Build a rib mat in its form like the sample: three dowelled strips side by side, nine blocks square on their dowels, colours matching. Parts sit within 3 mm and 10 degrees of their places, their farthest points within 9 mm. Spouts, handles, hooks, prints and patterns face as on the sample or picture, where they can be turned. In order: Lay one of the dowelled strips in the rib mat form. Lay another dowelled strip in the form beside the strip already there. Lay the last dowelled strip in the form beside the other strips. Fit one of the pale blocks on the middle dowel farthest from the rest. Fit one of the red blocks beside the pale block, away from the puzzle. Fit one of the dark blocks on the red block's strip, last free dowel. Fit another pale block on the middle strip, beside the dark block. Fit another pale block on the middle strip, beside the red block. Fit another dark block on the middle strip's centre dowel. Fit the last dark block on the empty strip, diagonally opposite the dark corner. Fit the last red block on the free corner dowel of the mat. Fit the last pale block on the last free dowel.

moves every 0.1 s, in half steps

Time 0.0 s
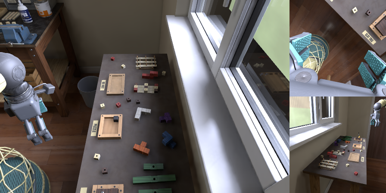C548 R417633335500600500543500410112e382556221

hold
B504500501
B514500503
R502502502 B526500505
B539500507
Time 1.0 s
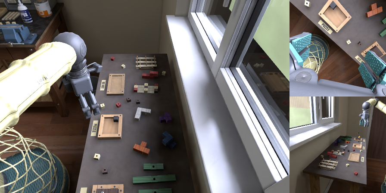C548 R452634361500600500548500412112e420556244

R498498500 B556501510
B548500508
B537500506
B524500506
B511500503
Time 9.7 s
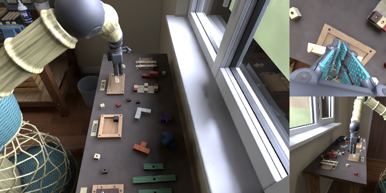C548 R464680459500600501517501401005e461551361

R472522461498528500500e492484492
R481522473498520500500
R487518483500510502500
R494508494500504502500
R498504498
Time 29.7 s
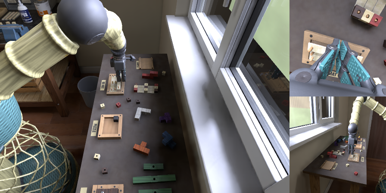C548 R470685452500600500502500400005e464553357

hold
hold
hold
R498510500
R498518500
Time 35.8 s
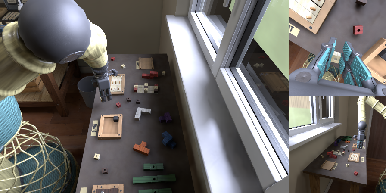C548 R452682416500600500534500406019e461544326

R514472569498518500500e495492550
R516486575500520500500e499500558
R518492577502520500500
R519496585502522500500
R519502593502524500500e500514580
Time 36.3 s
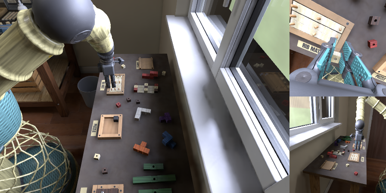C548 R457679437500600500515500401019e460544342

R519510589500522500500e502520578
R516516573500518500500e501522566
R511516550502514500500
R505514528502508498500
hold
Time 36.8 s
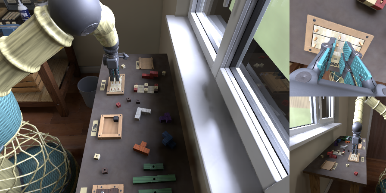C548 R461682452500600500502500400019e460549358

R500502502
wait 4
R498500500
hold
hold
hold
R500502498
R500506500
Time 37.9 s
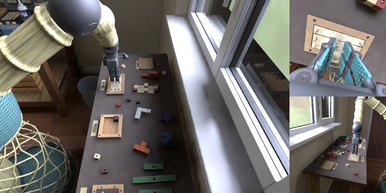C548 R461683452500600500502500400019e460548359

R500510500
R500512500
R500510500
R500510500
R500510500
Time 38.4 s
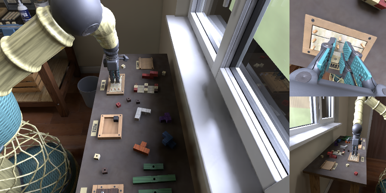C548 R461685452500600500502500400019e461550360

R500514500
R500516500
R500518500
R500520500
R500520500e506514504
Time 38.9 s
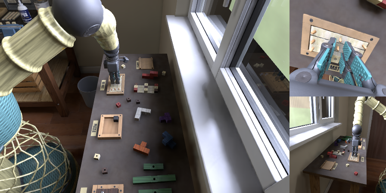C548 R461688452500600500502500400019e461551361

R500520500e506514504
R500520500e504510508
R500518500e503506510
Re500504508
R500500502500500500500
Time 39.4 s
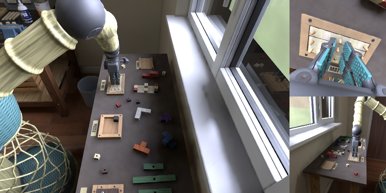C548 R461689452500600500502500400019e462553361

R500502500
R500502500
hold
hold
hold
R502502500
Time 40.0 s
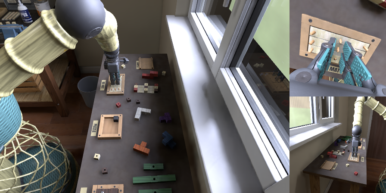C548 R461689452500600500502500400019e462552361

R504502500
hold
R502502500500502500510
R500500500500502500509
R500500500
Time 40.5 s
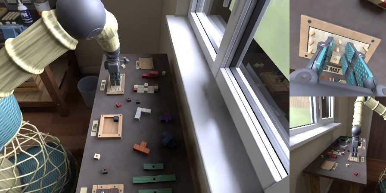C548 R461689452499600500501500400029e462553361

hold
R500496500
R500484500
R498470504
R494458530500506500500e488484509
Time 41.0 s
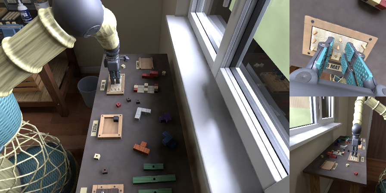C548 R461685453500600500501500400029e461551360

R491454563500512500500e484488535
R488466585500516500500e479498559
R487484593500518500500e478508573
R487496591500520500500e478516577
R487498591500520500503e478520577
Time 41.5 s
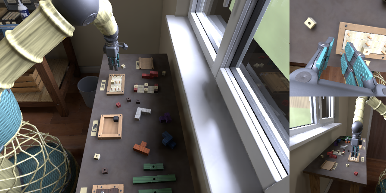C548 R458679476499600500484499401029e456551376

R485500593500520500503e476522577
R485500595502520498500e474524577
R485504601502520498500e470530582
R486508607502520500500e468540586
R487516597500520500500e468542580
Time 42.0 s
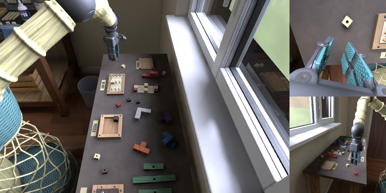C548 R454680503500600499466499406032e449559398

R488524579500516500500e474542567
R493524550502510500500e482532545
R497520528502506498500e491522524
R501512512502504498500e497510510
hold
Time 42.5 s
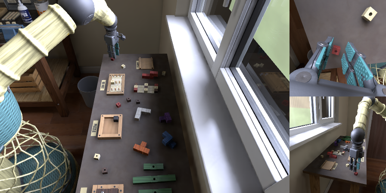C548 R453685513500600500459500409032e444567409

hold
hold
R502508498500498500500
R502516498
R504526500500498500500
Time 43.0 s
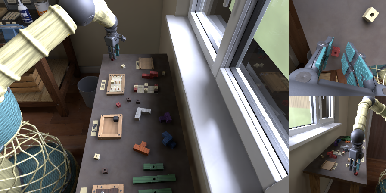C548 R454687513500600500459500409032e445568409

R504530500
R500528500
R500518500
R500510500
hold
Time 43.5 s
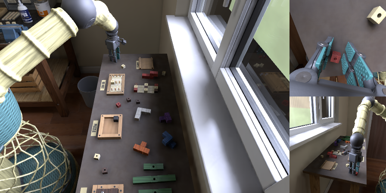C548 R454693513500600500460500408032e445571411

hold
R500498500500500500469
hold
hold
hold
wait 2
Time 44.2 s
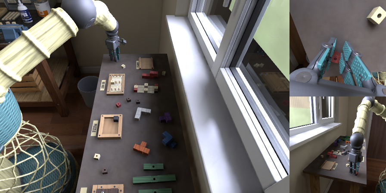C548 R454692513500600500460500408019e445571411

R498486498
R500468494500498500500e505484486
R503448476500492500500e512466463
R508440454500488500500e515450447
R511452435500484500500e521450437
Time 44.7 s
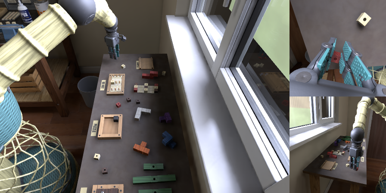C548 R455683508500600500465500407019e447564404

R510470425500480500500e526460433
R512486421498478502500e528470432
R514492417498478502500e528474430
R515498407500476500500e530476422
R515504399500474500500e532480416
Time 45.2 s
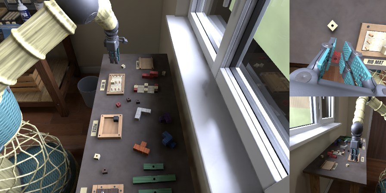C548 R458679486500600501484501401019e454555385

R513510403498474500500e530486422
R512514419498478500500e525494439
R509518445498486500500
R504514470498492500500
R501508488
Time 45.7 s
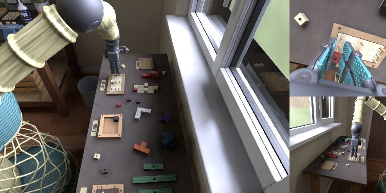C548 R460682467500600500502500400019e459553370

hold
hold
hold
R500504500
R500508500
R500512500
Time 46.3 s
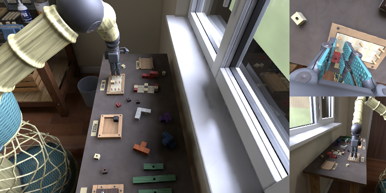C548 R461683467500600500502500400019e460553371

R500512500
R500510500
R500510500
R500512500
R500514500
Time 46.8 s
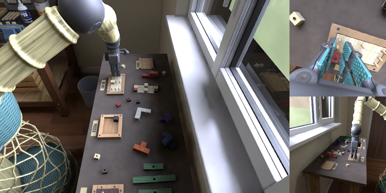C548 R461686467500600500502500400019e460554372

R500516500
R500518500e504512504
R500520500
R500520500
R500520500
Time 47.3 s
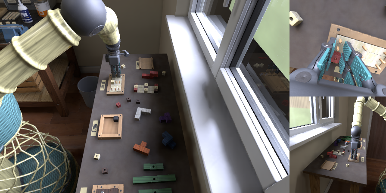C548 R461688467500600500502500400019e461556372

R500520500
hold
R500500500500500500500
hold
R500502500
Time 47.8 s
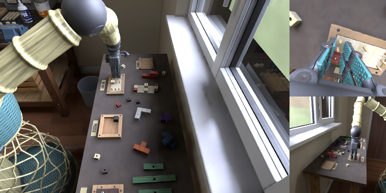C548 R461689467499600500502500400019e461557372

hold
hold
hold
R496502498
R494500498
hold
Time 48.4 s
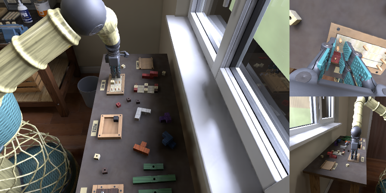C548 R460689467500600500502500400019e460556372

R498502500500500500510
R498502500500500500509
hold
hold
R500496500
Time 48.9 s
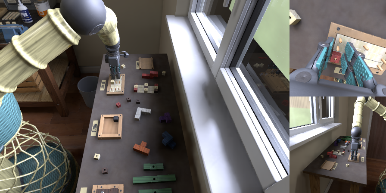C548 R460689466500600500502500400029e460556373

R500484500
R500468496
R500456470e498470460
R501454440e501464434
R504466420500498500500e502466422
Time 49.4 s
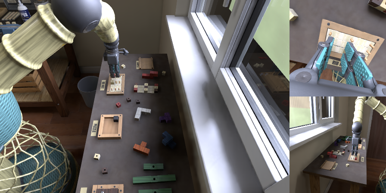C548 R460680458500600500502500400029e460550364

R503482412e504472422
R503492410e504478424
R503498408498498500500e502482424
R503500408e500484424
R503500406e500486420
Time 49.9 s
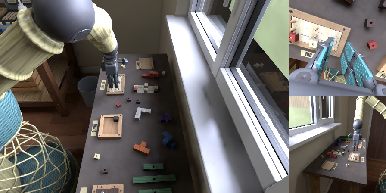C548 R461679433500600500503500400029e460544343

R503500400500498500500e497486412
R504500394e495488404
R504500390498498500500e491492400
R504500390e489496396
R504500388498498500500e484498395
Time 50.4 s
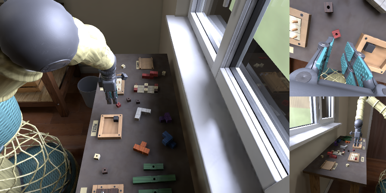C548 R462679404500600501505501400029e458541316

R504498388e480500391
R504500388498498500500e474506389
R504500390498498500503e470510387
R506500390e464514386
R506498390498498498500e458518384
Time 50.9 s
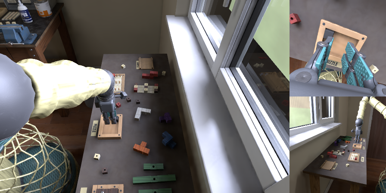C548 R463679374500600501507501400032e450544285

R506498388e450522380
R506498390e446528385
R506500392496498500500e442530391
R505500398e437512415
R503502412e440476457
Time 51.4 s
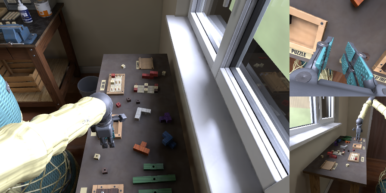C548 R463679345500600502509502400032e435551253

R502502426e446446495
R504502432496498500500e453424526
R504506430e461408556
R506514426498500498500e469414564
R505520438498500498500e485444551
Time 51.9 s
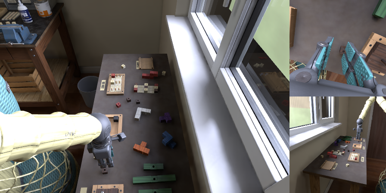C548 R464682326500600501510501400032e423533260

R504520458e498472534
R501514478e505486524
R500506494e505494512
Re502498506
hold
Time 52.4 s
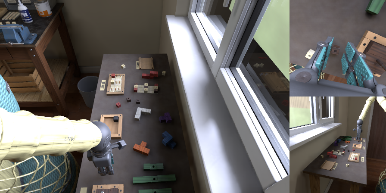C548 R464684322500600500510500400032e423529265

hold
hold
hold
R500498502
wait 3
R500508504500496500500e511498513
R502516506500492500500e522494531
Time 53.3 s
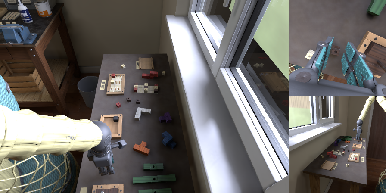C548 R465686322500600500512500401032e424529266

R502524506500492500500e531490548
R502528504500494500500e533488560
R500528502e531492556
R500520502e524494543
R500510500e511496523
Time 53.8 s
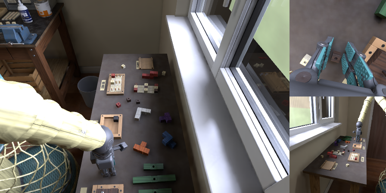C548 R465692323500600500515500401032e432527279

Re502498508
hold
R500498502500500500469
hold
hold
